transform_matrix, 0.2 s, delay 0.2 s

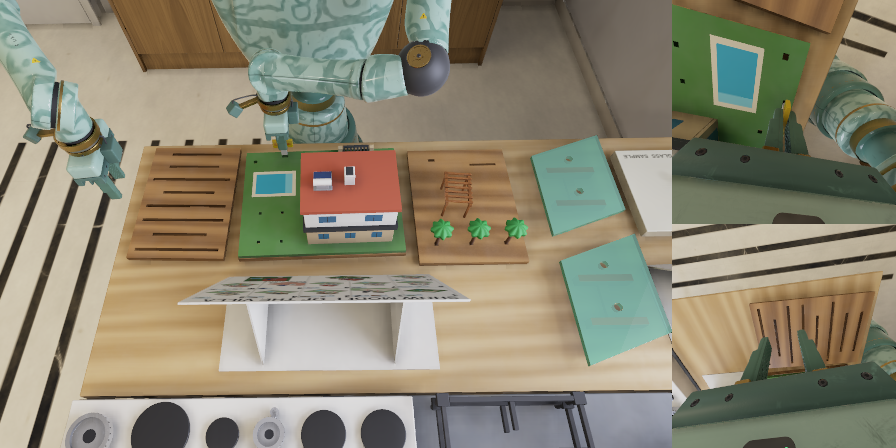R 439 -362 171, 0 0 -100, -99 -11 0, 38. L 263 -60 74, 0 0 -100, -100 -3 0, 5. Base. Camera 938 73 878, -49 -1 -87, 1 100 -2
right matrix: 0.108 -0.994 0.002 0.439 -0.994 -0.108 0.003 -0.362 -0.003 -0.002 -1.000 0.171; gripper: 0.038
left matrix: 0.027 -1.000 0.000 0.263 -1.000 -0.027 0.002 -0.060 -0.002 0.000 -1.000 0.074; gripper: 0.005
base: 0.000 0.000 0.000

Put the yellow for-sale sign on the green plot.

right matrix: 0.108 -0.994 0.002 0.439 -0.994 -0.108 0.003 -0.361 -0.002 -0.002 -1.000 0.171
left matrix: 0.027 -1.000 0.000 0.264 -1.000 -0.027 0.003 -0.061 -0.003 0.000 -1.000 0.067; gripper: 0.000
